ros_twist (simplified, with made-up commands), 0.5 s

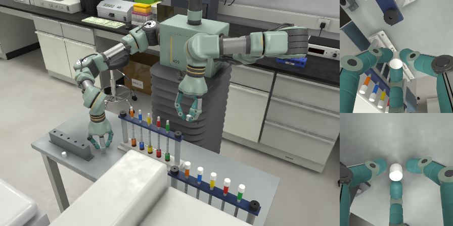R 537 -152 17, 0 0 -100, -34 94 0, 29, tips 0 -22 147, 19 11 146, -19 11 146. L 461 211 267, 19 0 -98, -98 0 -19, 11, tips 0 13 146, 12 -7 146, -12 -7 146. Base. Camera 1181 557 831, -71 -42 -57, -51 86 1

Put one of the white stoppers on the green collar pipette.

right_twist: {linear: {x: 0.000, y: -0.002, z: -0.001}, angular: {x: 0.00, y: 0.00, z: 0.00}}
right_gripper: {position: 0.029}
right_thumb: {thumb_x: 0.000, thumb_y: 0.000, thumb_z: 0.000}
right_index: {index_x: 0.000, index_y: 0.000, index_z: 0.000}
right_middle: {middle_x: 0.000, middle_y: 0.000, middle_z: 0.000}
left_twist: {linear: {x: 0.002, y: -0.114, z: -0.064}, angular: {x: 0.00, y: -0.10, z: -0.01}}
left_gripper: {position: 0.000}
left_thumb: {thumb_x: 0.000, thumb_y: 0.000, thumb_z: 0.000}
left_index: {index_x: 0.000, index_y: 0.000, index_z: 0.000}
left_middle: {middle_x: 0.000, middle_y: 0.000, middle_z: 0.000}
cmd_vel: {linear: {x: 0.000, y: 0.000}, angular: {z: 0.000}}
